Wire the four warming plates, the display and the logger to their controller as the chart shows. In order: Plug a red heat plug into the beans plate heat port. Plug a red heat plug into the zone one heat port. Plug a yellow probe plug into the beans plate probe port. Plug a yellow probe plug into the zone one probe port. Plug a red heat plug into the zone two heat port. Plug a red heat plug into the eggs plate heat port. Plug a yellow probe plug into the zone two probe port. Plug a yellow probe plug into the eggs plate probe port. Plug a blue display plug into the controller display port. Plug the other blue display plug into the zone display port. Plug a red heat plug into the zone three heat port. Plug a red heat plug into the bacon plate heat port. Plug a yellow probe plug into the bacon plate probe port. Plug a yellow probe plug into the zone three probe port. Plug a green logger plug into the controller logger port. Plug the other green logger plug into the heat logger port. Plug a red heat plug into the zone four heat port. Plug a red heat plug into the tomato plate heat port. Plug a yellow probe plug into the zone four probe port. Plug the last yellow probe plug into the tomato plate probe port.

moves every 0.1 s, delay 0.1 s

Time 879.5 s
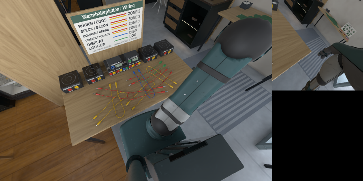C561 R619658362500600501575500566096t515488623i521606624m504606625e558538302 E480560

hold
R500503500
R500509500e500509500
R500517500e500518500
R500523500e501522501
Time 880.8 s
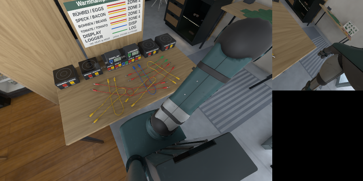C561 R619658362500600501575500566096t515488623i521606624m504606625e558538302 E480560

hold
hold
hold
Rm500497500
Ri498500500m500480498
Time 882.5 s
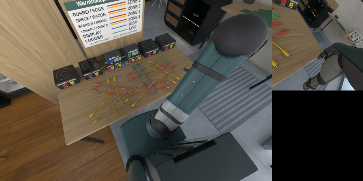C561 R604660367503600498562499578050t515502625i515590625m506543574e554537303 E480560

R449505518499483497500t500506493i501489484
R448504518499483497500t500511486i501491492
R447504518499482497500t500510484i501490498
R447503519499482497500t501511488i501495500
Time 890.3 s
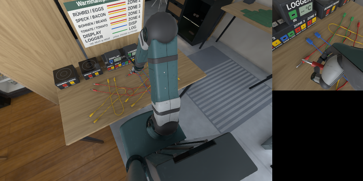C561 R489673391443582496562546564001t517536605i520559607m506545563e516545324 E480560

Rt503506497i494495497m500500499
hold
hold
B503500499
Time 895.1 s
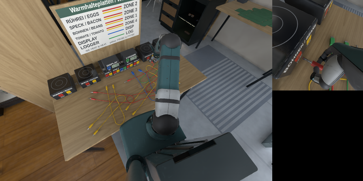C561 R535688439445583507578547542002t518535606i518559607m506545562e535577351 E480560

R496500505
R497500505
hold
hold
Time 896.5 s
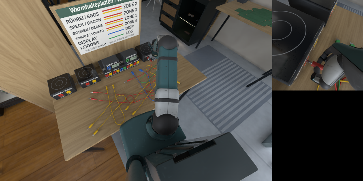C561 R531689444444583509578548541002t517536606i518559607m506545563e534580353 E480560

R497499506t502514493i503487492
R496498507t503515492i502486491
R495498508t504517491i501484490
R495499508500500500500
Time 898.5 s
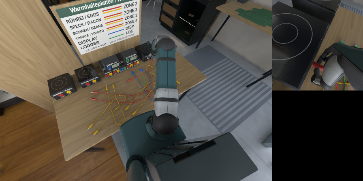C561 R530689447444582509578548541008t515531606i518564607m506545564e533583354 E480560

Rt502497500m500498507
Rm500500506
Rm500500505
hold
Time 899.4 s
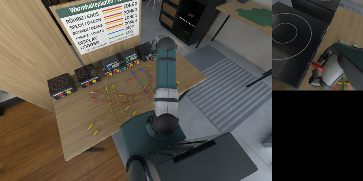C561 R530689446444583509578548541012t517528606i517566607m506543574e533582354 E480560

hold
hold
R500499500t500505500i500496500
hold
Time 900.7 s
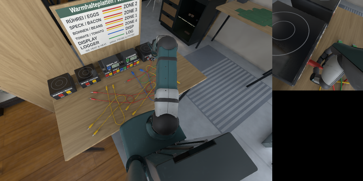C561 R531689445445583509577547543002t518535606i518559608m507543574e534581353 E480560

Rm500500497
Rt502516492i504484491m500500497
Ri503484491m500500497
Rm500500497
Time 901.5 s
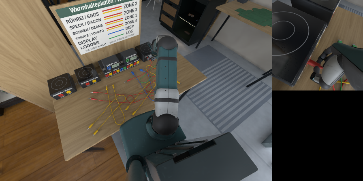C561 R531689445445583509577547543000t518536605i519558607m507543566e534581353 E480560

hold
R499500501m500501498
hold
hold
R498500503
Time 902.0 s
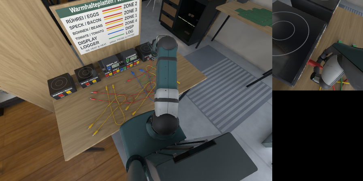C561 R531689445445583509577547543000t518536605i519558607m507544563e534581353 E480560

R497499504
R496499505
R495500506
R495500507
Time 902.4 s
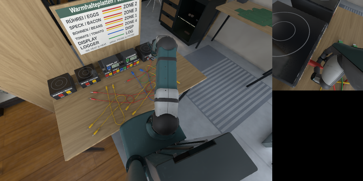C561 R530689446444583510577547542000t517536605i519558607m507544563e533582354 E480560

R494500507
R494500507
hold
hold
R497500503
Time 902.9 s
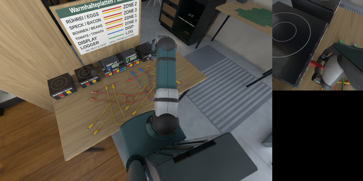C561 R530689446444582510577547542000t515536604i519558607m507544563e533582354 E480560

R499500501t504511495i502487493
R499500501t501504498i500495498
R500500501t499499500i500501500
Rt500497500i501503500
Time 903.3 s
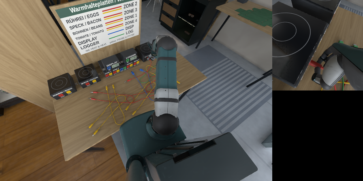C561 R530689446444582510577547542001t515536605i518559608m507544563e533581354 E480560

Rt500495500i501504500
Rt502493501i500506499m500499505
Ri499505500m500498507
Rt502498501i498502500m500499507
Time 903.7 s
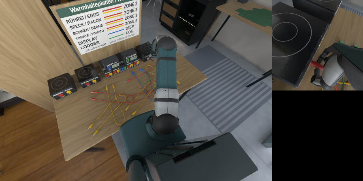C561 R530689446445583510577547543010t515529605i519565607m507544566e533582354 E480560

Ri499500500m500500506
hold
Rt501500500m500501503
hold
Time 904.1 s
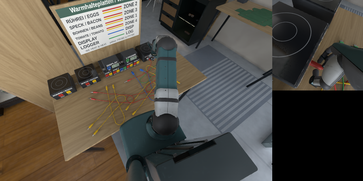C561 R530689446445583509577547543011t517529606i517566608m507543573e533582354 E480560

hold
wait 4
R501500498
R502500497501499500500t500505500i500495500
hold
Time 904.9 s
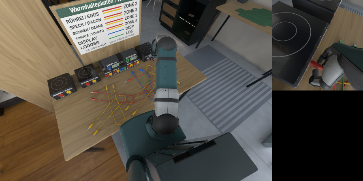C561 R531689445445583509577547543011t517529606i518565608m507544574e534581353 E480560

hold
R500499500500500500500i500495500
Rt500500501
Rt500496500i500498500
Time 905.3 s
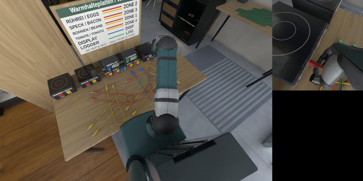C561 R531689445445583510577546544004t517533606i518560608m507544574e534581353 E480560

R500500500t501504497i501495496m500500499
Rt502512494i503489493m500500497
Rt502517491i503484490
Rm500500497
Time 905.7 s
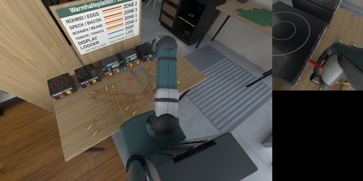C561 R531689445445583509577546544001t518535605i520558607m507544572e534581353 E480560

Rt502515492i502484490m500500497
Ri502484491m500500497
Rt502515492m500500497
Rm500500497
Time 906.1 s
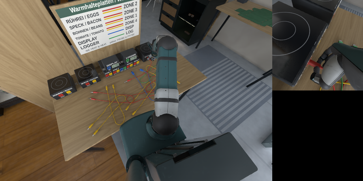C561 R531689445445583510577546544000t518535605i519557607m507544568e534581353 E480560

hold
Rm500500497
hold
hold
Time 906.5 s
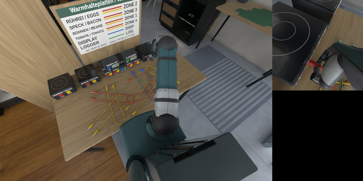C561 R531689445445583510577546544000t518535605i518557607m507544565e534581353 E480560

R501500499m500501498
R502500497
hold
hold
R500500500
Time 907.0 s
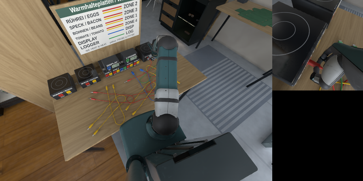C561 R531689445445583510577546544001t518535605i518557607m507545563e534580353 E480560

R499500502
hold
R499500501
hold
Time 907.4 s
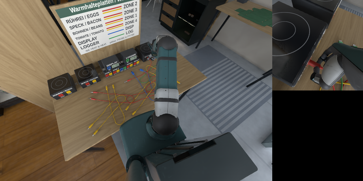C561 R531689445445583510577546544001t518535605i518557607m507545563e534581353 E480560

hold
R500500500
Rt502512494i503487493
Rt501504498i501495498
R500499500t500499500i500501500
Rt500497501i500503500
R500500500t500495500i500504499
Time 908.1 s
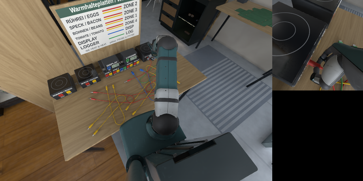C561 R531689445445583510577546544003t518534606i518559608m507545563e534581353 E480560

Rt500493500i499507499m500499505
Rt500495501i499507500m500499506
Rt500498500i499504500m499500507
Rm499500506
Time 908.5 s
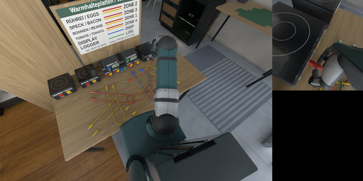C561 R531689445445583510577546544013t517527606i517567608m507544568e534581353 E480560

Rt500501500i500499500m500500505
hold
Rm500500502
hold
R501499499
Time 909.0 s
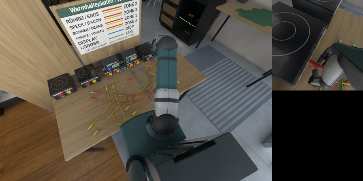C561 R531689445445583510577546544012t517528606i517566608m506544574e534581353 E480560

R505493499500501500500
R509486498500502500500t500499500i500501500
R511481495500502500500
R512477492
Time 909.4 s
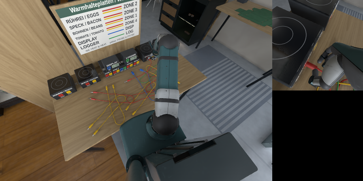C561 R534683444445583511578546542013t517528606i517567608m506544574e535576351 E480560

R510470486500500499500
R505465480501496498500
R491470476503485494500
R477478474504474491500
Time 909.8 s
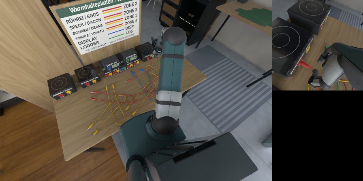C561 R535670436448585508575541551013t517527606i517567608m506544574e535563343 E480560

R470485474504470489500
R469489475504469488500
R468492475505469488500
R468495475505469488500
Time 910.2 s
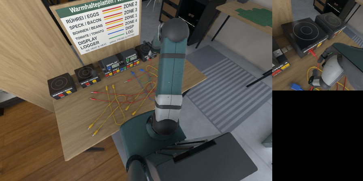C561 R523665424464593494549525583013t517527606i517567608m506544574e529552334 E480560

R467498474505470488500
R467500474506470487500
R468500474506470487500
R468500474506470487500
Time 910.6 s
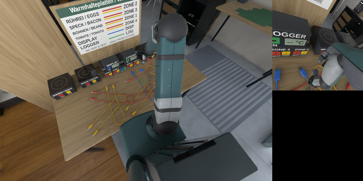C561 R511665412487599491509510599013t517527606i517567608m506544574e524546327 E480560

R468502474507471487500
R468505474507471487500
R469508473508471487500
R470513473508471487500
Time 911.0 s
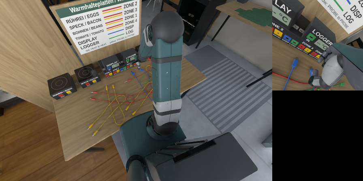C561 R500666403507600500471502596013t517527606i517567608m506544574e519544323 E480560

R471520475508473488500
R475527478507477489500
R483532485505484493500
R490534492503492497500
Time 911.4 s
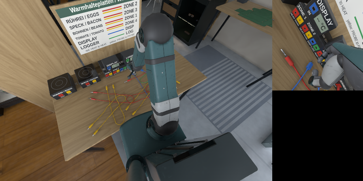C561 R490678393523596519436500577013t517527606i517567608m506544574e511547326 E480560

R495529496501496499500
R497521498
R499511499
hold
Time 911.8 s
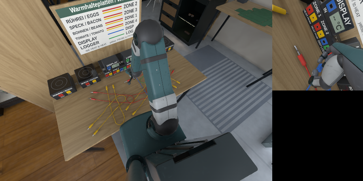C561 R488687392523595520434500575013t517527606i517567608m506544574e508553332 E480560

hold
R498500498499502502500
R496502496498504504500
R494503495496507506500
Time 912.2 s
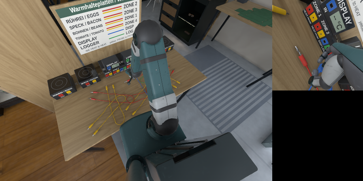C561 R488688391522596519435500576013t517527606i517567608m506544574e508554332 E480560

R493505493494510508500
R492506492494510508500
R492507493495509507500
R494510495496507505500
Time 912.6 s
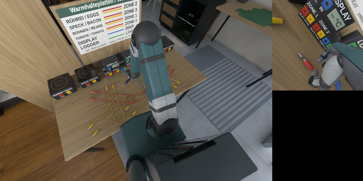C561 R484690388513599509447499585013t517527606i517567608m506544574e507555333 E480560

R497514497498504503500
R498514498499502502500
R499513499t500505500i500495500
R500508500
